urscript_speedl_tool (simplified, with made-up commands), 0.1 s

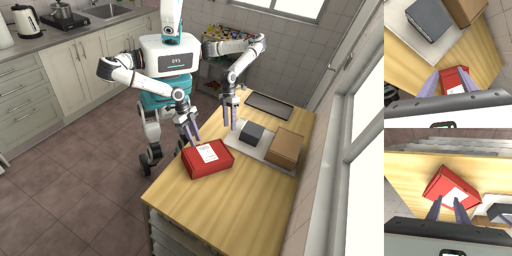R 84 793 739, 40 86 -30, 60 0 80, 36. L 268 776 850, 17 91 -39, 36 -42 -83, 60. Base. Camera 932, 6 69 72, 100 -8 0

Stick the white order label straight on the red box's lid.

right: speedl(in_tool([0.096, -0.154, -0.150, 0.00, 0.03, 0.00]), a=5)
right: rq_move(132)
left: speedl(in_tool([0.000, 0.000, 0.000, 0.00, 0.00, 0.00]), a=5)
left: rq_move(135)
set_base([0.000, 0.000, 0.00])
